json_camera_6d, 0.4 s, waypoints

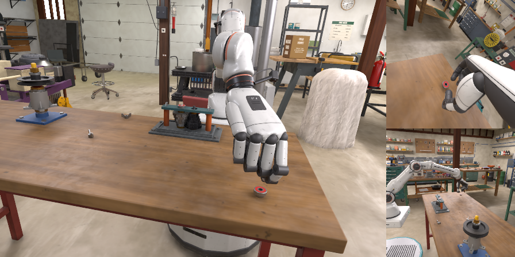R 142 105 563, -5 94 35, 31 35 -88, 19, tips 24 38 155, 24 96 157, 8 61 105, -14 57 94, -31 56 84. Base. Camera 334, 5 -94 -35
{"arm": {"position": [0.142, 0.105, 0.563], "rotation": [0.949, -0.065, 0.308, 0.311, 0.348, -0.885], "gripper": 0.019, "thumb": [0.024, 0.038, 0.155], "index": [0.024, 0.096, 0.157], "middle": [0.008, 0.061, 0.105], "ring": [-0.014, 0.057, 0.094], "little": [-0.031, 0.056, 0.084]}, "base": [0.000, 0.000, 0.000]}

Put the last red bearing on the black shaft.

{"arm": {"position": [0.147, 0.153, 0.565], "rotation": [0.949, -0.065, 0.308, 0.311, 0.348, -0.885], "gripper": 0.019, "thumb": [0.024, 0.037, 0.155], "index": [0.024, 0.095, 0.157], "middle": [0.008, 0.061, 0.105], "ring": [-0.014, 0.057, 0.094], "little": [-0.030, 0.056, 0.084]}, "base": [0.000, 0.000, 0.000]}
